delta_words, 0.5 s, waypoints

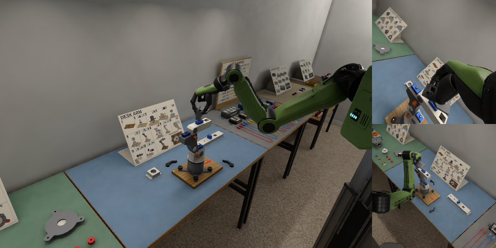R 88 414 935, -9 99 5, -92 -10 38, 18, tips 15 30 124, 23 63 125, 7 63 125, -10 42 56. Base. Camera 826, 3 46 89, 100 -6 0

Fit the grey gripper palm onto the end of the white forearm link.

R right 39 down 15 away 86 tipnear 1 cw 20 tipright 5 close 15t502525491i498488496m498487495r500499501 B500500500
